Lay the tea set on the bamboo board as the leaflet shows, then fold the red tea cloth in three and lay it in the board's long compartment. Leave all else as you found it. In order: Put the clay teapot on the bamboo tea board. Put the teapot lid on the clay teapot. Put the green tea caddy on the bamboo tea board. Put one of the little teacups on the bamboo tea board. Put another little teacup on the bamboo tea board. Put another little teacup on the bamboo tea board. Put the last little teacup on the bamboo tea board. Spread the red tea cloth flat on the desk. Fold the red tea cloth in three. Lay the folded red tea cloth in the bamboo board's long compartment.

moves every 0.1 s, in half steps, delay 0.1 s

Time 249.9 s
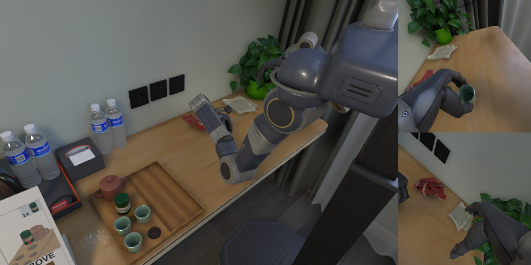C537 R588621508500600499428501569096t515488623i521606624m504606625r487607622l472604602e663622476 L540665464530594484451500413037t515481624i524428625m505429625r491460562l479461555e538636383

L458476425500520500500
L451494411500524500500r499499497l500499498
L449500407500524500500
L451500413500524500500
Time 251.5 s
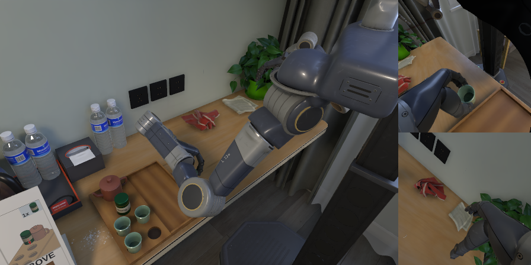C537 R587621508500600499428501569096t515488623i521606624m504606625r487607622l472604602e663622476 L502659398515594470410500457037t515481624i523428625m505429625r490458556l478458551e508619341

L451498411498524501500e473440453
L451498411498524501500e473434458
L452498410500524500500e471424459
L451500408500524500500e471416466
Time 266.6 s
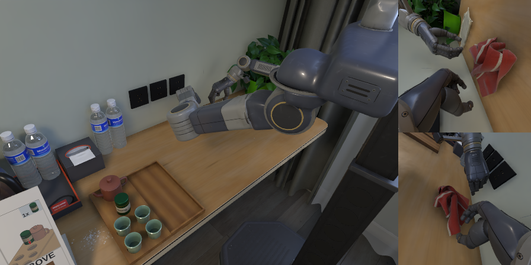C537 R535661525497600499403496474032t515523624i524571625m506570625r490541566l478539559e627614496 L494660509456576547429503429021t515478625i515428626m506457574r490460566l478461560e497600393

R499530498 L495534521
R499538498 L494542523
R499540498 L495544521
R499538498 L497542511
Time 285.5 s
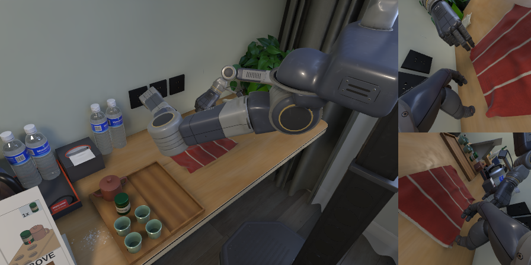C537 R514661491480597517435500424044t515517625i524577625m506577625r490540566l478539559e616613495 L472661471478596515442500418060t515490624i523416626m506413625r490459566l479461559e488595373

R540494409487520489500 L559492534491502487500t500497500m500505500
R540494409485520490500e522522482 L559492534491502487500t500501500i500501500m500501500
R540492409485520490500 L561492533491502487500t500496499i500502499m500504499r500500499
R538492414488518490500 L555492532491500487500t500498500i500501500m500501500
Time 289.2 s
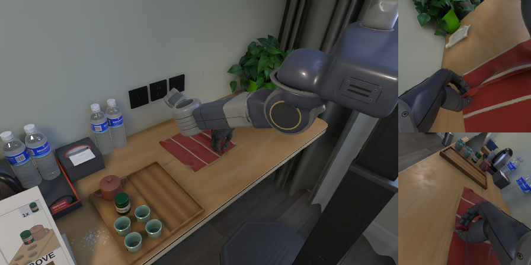C537 R534676451500600500415500447012t514532625i524558626m506560626r490540566l478539559e631629479 L502676489500600500441500419009t515466625i524443626m506441625r490460566l479461559e500600399

Rt501506500i500494500m500495500 Lt500494499i500507499m500505500
Rt501505500m500495500 Lt500494499i500508498m500505500
Rt501505500i500494500m500495500 Lt500493499i499506498m500505500
Rt501507500i500493499m500494500 Lt500498500m500505500
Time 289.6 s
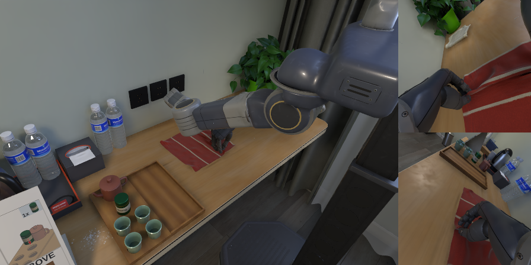C537 R534676451500600500415500447002t514537625i524554626m506555626r490540566l478539559e631629479 L502676489500600500441500419001t515463625i525448626m506446625r490460566l479461559e500600399

Rt501503499m500494499 Lm500506500
Rt501505499i499496499m500497499 Lt500492498m500502499
Rt502513496i497494498m500493497r500500499 Lt501485495i498506498m499504497r500500498l500500499
Rt502520494i497492497m499491495r500500497l501501498 Lt502478492i497509496m499507495r500500497l500500497
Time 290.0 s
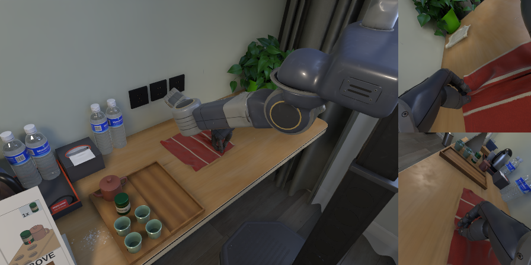C537 R534676451500600500415500447000t514536626i525550626m506553627r490540566l478539559e631629479 L502676489500600500441500419000t515463626i525450626m507449626r490460566l479461559e500599399

Rt503524491i496489496m499489494 Lt502477492i496510496m499509495l501500497
Rr500500497l501501497 Lt502478492r500500497
Rr500500497 Lr500500497l501499498
Rl500500498 Ll500500498
Rr500500497l500500498 Lr500500497l500500498
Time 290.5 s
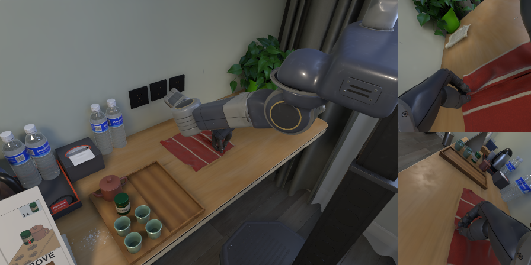C537 R534676451500600500415500447000t514537626i525550626m507553627r490540562l479540556e631629479 L502676488500600500441500419000t515462625i524449626m507449625r490460561l479460555e500599399

R501502497l500500498 L499500498l500500498
R500488496r500501497l500501498 L497486495r500499497l500499498
R495470491l500501498 L494470492l500499498
R487452484r500501498l500501498 L485450485r500499498
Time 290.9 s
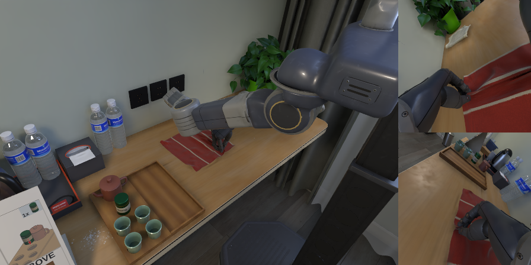C537 R534674451500600500415500447000t514538626i525550626m507553627r490541559l478541553e631629479 L501674488500600500441500419000t515462625i524449626m507449625r490459558l478460553e499599398

R481442476r500501498l500501498 L479440477r500499499l500499499e469468471
R474442468 L472442468500498500500r500499499l500499499
R466450461500498500500r500501499 L464450462500498500500r500499499
R459464456r500502499 L457462457r500499499
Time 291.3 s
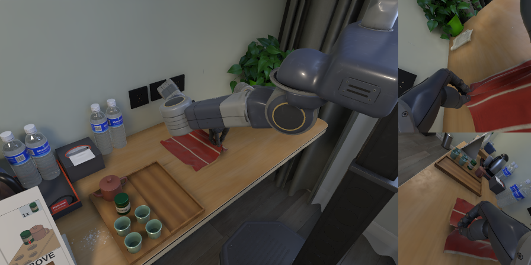C537 R528662446500600500415500447000t514538626i525550626m507553627r490542556l478542551e623626482 L496662483500600500441500419000t515462625i524449626m507449625r490458557l478459551e493594391

R457474453 L454474452
R454486452e436480502 L451486449500498500500
R453498450501498502500e437480497 L451496449
R453510450 L453508450
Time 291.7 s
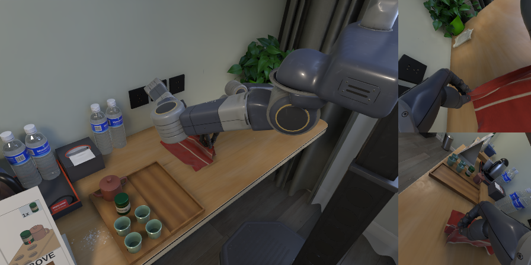C537 R520658437501600500416501446000t514538626i525550626m507553627r490543556l478542551e609622484 L486658474500600500442500418000t515462625i524449626m507449625r490457556l478459551e489592381

R457520453498498501500 L454520452500498500500e497506477
R461532457 L459532456
R464542462 L463540461
R472550469 L472546469
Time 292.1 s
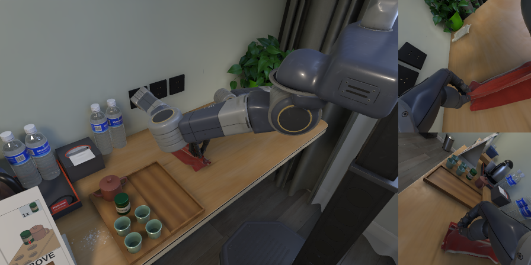C537 R509662427501600500417501445000t514538626i525550626m507553627r490543556l478542551e597620480 L476662463500600500443500418000t515462625i524449626m507449625r490457556l478459551e488594375

R482550478 L479546477
R488544486 L488540486
R494532492 L493530490
R501518497 L498514496
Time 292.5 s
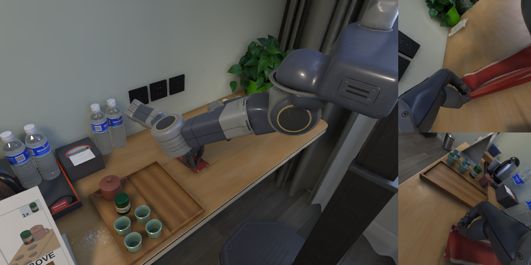C537 R504672421501600500417501445000t514537626i525550626m507553627r490543556l478542551e593620475 L470672458500600500443500418000t515462625i524449626m507449625r490457556l478459551e490598375

L502502499
hold
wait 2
Rt503522492i497491496m498489494 Lt502480492i498510496m499507496
Rt502512496i499500500m499497497r500498502l501499502 Lt501490496i499502499m499500498r500501502l500501501
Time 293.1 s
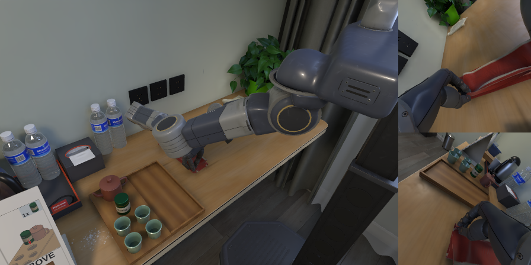C537 R504674421500600500416500445000t514537626i525550626m507553627r490543556l478542551e593621474 L470674457500600500443500418000t515462625i524449626m507449625r490457556l478459551e491599376

Rt501496499i500511501m500509499r500499504l501499503 Lt500505499i500489500m500488500r500501503l500501503
Rt501487499i499518500m500515499r500499506l501498507 Lt500513499i500484500m500484500r500501506l500501505
Rt501484499i500517499m500515499r500499505 Lt500516500i500483499m500484500r500501505l501501504
Rt500489500i499511499m500509500l500499504 Lt500511500m500491500
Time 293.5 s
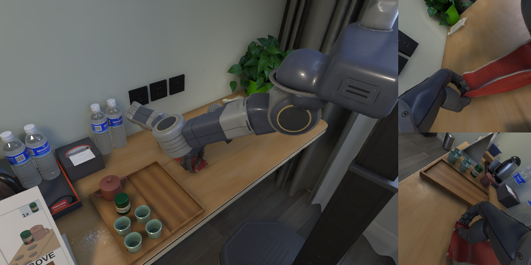C537 R504674421500600500417500445017t515531625i524563626m507564625r490542561l479540556e593621474 L470674457500600500443500418017t515469624i524437626m506436625r490459561l478460555e491599376

Rt500496500m500503500r500500502 Lt500504500i500496499m500497500r500500502l500500502
Rr500500502l500500502 Li500499500r500500502l500500502
hold
Rr500500502 Lr500500502l501500502
Rr500499501 Li500501500
Ri500499500r500499501 Lt500498500i499500500l501501501
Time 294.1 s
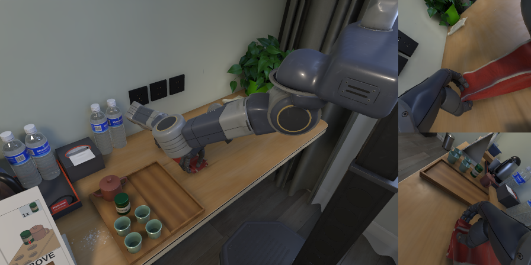C537 R504674421500600500416500445031t515524624i524570625m506570625r490541565l479539560e593621474 L470674457500600500443500418030t515476624i524430625m506431625r490459565l479460559e491599376

Lt501494499i500502500m500502500r500500499
Lt501490498i500504499m500504499r500500497l500500497
Ll501500497
L505498502t500497500i500502500r500500497
Lt499502501i500500501r500500497l500500498
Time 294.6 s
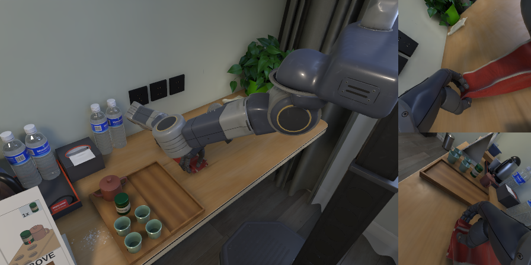C537 R504674421500600500416500445030t515524624i524569625m506570625r490540566l479539560e593621474 L470674457500600500443500418018t516468623i524434624m506434624r490459563l479461557e491599376

Lt499503501m500500501
Lr499499499l500499499
Ll500499500
Rt500498500i500502500m500501500 Lr500500501l500500501
R503486501t500490500i500511500m500510500 L503484501t500504501i500497500m500497500r500500502
